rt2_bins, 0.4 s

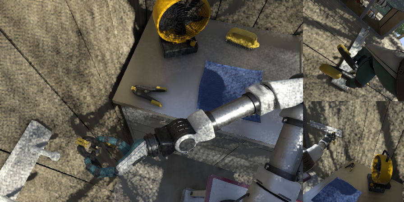R 730 -160 254, 100 -2 3, 2 100 -2, 52, tips 14 12 125, 21 80 126, 4 79 125, -13 77 122. Camera 528 -81 810, 17 -43 -89, -95 -31 -3

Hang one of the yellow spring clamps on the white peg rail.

0 144 161 137 121 110 136 155 128 128 128 128 128 128 128 128 128 128 128 128
